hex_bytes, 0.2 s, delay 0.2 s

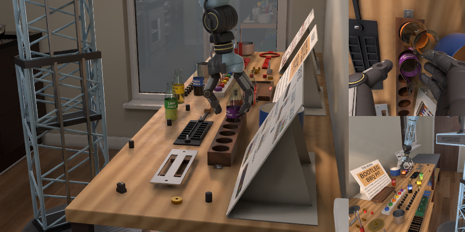R 166 459 1570, 12 99 -3, 97 -12 -23, 68, tips 0 -43 176, 30 40 178, 0 48 178, -30 40 178. Base. Camera 546, -1 30 96, 100 3 0

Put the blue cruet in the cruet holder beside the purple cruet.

80281E6F280080080092E8007F380180080C8018008008008008137FF800800800
